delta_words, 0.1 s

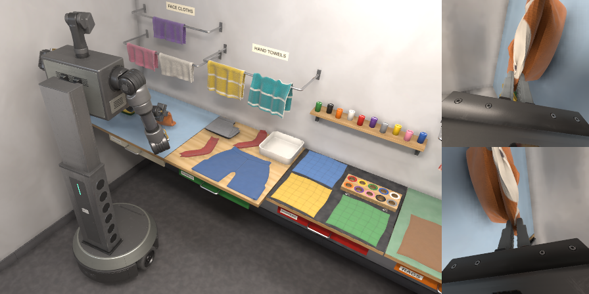R -326 1197 1972, 25 53 81, 25 -84 48, 8. L -444 1196 2033, 37 54 76, -24 84 -48, 8. Base. Camera 2112, 2 60 80, 100 -3 0

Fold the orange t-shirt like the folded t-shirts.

R left 10 down 21 near 16 tipnear 3 cw 1 tipleft 1 close 1 L left 10 down 21 near 16 tipnear 3 tipleft 1 close 3 B500500500
